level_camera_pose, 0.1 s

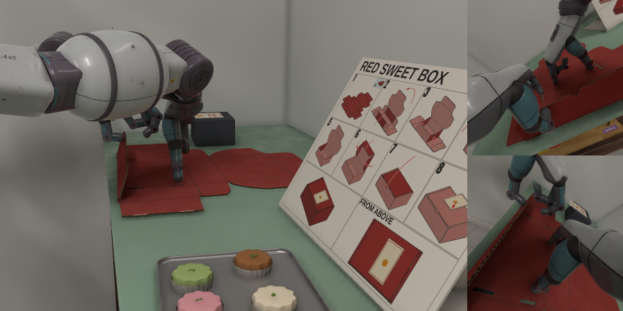R -123 298 1061, 1 100 -1, -11 1 99, 73, tips 21 -6 153, 20 122 155, 9 54 90. L -233 258 1141, 15 99 4, -95 15 -26, 25, tips 24 -27 133, 25 -90 135, 8 -55 93. Base. Camera 318, 0 25 97, 100 0 0
R469575515501600499489501599073t500500500i500500500m500500500 L442564535515599504405515474025t500500500i500500500m500500500 B500500500

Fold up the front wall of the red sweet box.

R469578515500600500488500599059t500507501i502495502m500500496 L445566537514599504404515476024t500498499
